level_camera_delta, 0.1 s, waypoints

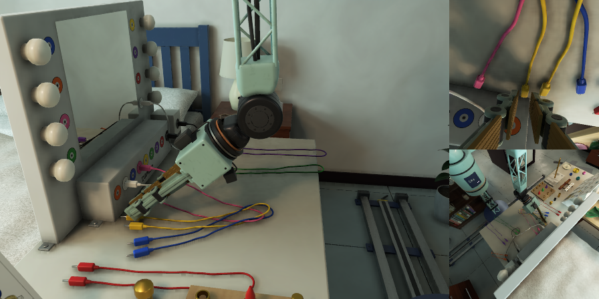R -196 441 697, -76 64 6, -8 0 -100, 21. Camera 479, -1 41 91, 100 2 0

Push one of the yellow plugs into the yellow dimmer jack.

R500506500500500500501
